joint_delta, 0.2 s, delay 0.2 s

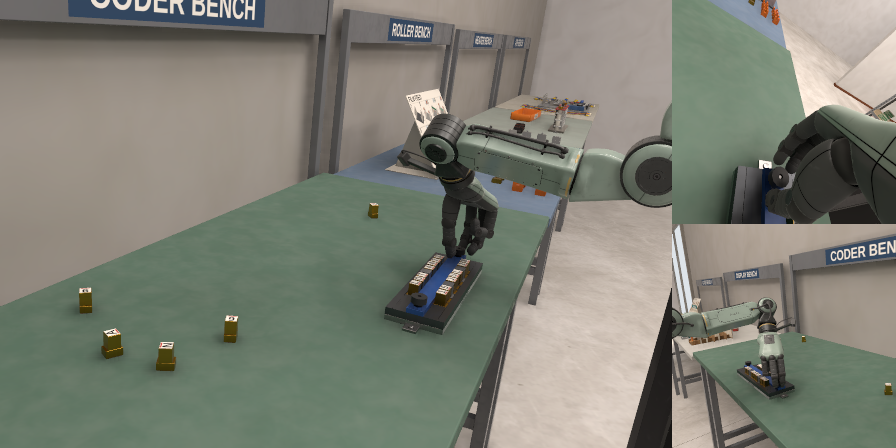R joints 63 12 84 -36 -108 105, 165 -440 913, 0 0 -100, -100 -7 0, 32, tips 19 30 149, 31 81 149, 8 82 150, -13 48 78. Torso joints 825. Base. Camera 1103 350 1323, -59 -75 -31, -80 59 9

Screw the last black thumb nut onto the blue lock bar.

R498431589484614308501t500500500i500500500m500500500r500500501
